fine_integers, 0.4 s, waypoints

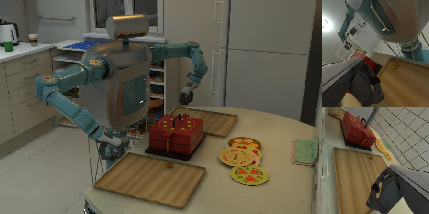R 428 -509 872, 0 -1 -100, 69 72 -1, 10, tips 18 29 106, 18 64 108, 6 45 63. L 351 214 882, 1 0 -100, 15 99 0, 10, tips 17 -29 107, 18 -63 108, 6 -45 63. Base. Camera 1369 -1509 1614, -53 77 -35, 82 57 -1
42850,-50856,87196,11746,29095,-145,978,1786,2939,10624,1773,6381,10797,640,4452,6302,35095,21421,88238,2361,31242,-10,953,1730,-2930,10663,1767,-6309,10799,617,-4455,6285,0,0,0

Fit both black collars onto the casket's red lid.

44383,-41744,91585,11753,29157,25,0,1806,3143,10494,1863,5867,10576,642,4460,6301,39968,12781,91949,2458,31343,28,0,1701,-3182,10507,1912,-5778,10623,619,-4463,6285,-10,-7,3
